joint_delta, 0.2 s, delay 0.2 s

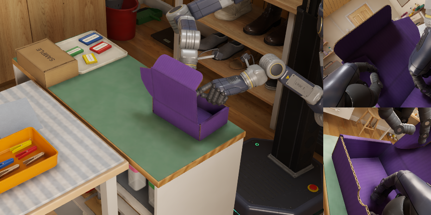R joints 20 64 -73 82 58 -65 6, 540 29 857, 0 0 -100, 65 76 0, 20, tips 15 29 124, 23 64 125, 7 65 125, -10 40 66, -22 39 59. L joints 49 35 -60 114 23 -62 13, 554 145 943, 47 -14 -87, -84 25 -49, 0, tips 33 -78 94, 28 -113 120, 5 -41 63, -10 -38 59, -22 -37 55. Torso joints 508. Base. Camera 1479 1179 1954, -47 -65 -59, -82 57 1

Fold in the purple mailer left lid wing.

R497511511500510485499508t505492502i501500500m500499500r500500500l501500499 L478536504567528340547500t500500500i501501501m500500500r500500500l501500500 B500500500
